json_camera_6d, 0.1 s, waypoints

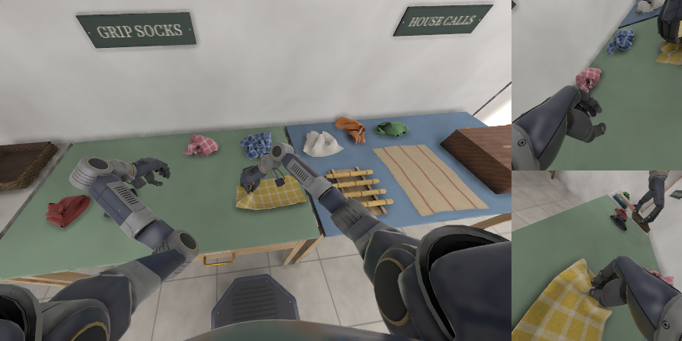R -25 86 747, -5 62 78, -98 10 -14, 0, tips 16 40 124, 22 52 126, 2 50 126, -13 47 122, -28 49 110. L -364 34 668, 3 55 84, -36 79 -50, 21, tips 15 -29 124, 21 -65 125, 4 -65 125, -13 -65 122, -27 -67 109. Base. Camera 1492, 0 -61 -79
{"right": {"position": [-0.025, 0.086, 0.747], "rotation": [0.166, 0.779, -0.605, -0.985, 0.100, -0.141], "gripper": 0.000, "thumb": [0.016, 0.040, 0.124], "index": [0.022, 0.052, 0.126], "middle": [0.002, 0.050, 0.126], "ring": [-0.013, 0.047, 0.122], "little": [-0.028, 0.049, 0.110]}, "left": {"position": [-0.364, 0.034, 0.668], "rotation": [0.933, 0.288, -0.216, -0.359, 0.787, -0.501], "gripper": 0.021, "thumb": [0.015, -0.029, 0.124], "index": [0.021, -0.065, 0.125], "middle": [0.004, -0.065, 0.125], "ring": [-0.013, -0.065, 0.122], "little": [-0.027, -0.067, 0.109]}, "base": [0.000, 0.000, 0.000]}

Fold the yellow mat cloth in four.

{"right": {"position": [-0.023, 0.085, 0.745], "rotation": [0.167, 0.780, -0.603, -0.984, 0.098, -0.146], "gripper": 0.000, "thumb": [0.019, 0.072, 0.108], "index": [0.019, 0.031, 0.117], "middle": [0.004, 0.041, 0.120], "ring": [-0.013, 0.048, 0.122], "little": [-0.028, 0.050, 0.110]}, "left": {"position": [-0.364, 0.034, 0.667], "rotation": [0.933, 0.287, -0.217, -0.359, 0.785, -0.505], "gripper": 0.021, "thumb": [0.015, -0.029, 0.124], "index": [0.021, -0.065, 0.125], "middle": [0.004, -0.065, 0.126], "ring": [-0.013, -0.065, 0.122], "little": [-0.027, -0.067, 0.110]}, "base": [0.000, -0.001, 0.000]}
